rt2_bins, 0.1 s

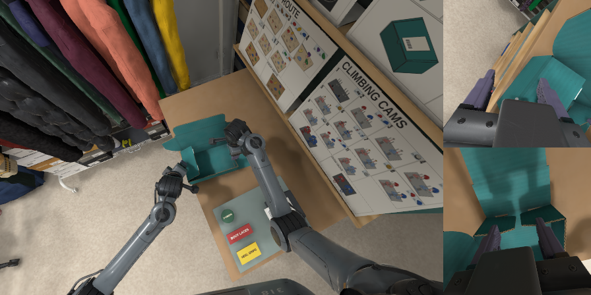R 489 -100 81, 1 0 -100, -99 -13 -1, 61. L 431 154 92, 50 6 -87, 61 -73 30, 73. Base. Head -9 69. Camera 215 -8 855, 36 -5 -93, -15 -99 0

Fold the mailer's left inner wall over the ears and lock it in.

0 128 128 128 128 128 128 87 130 122 127 128 128 128 77 128 128 128 128 128
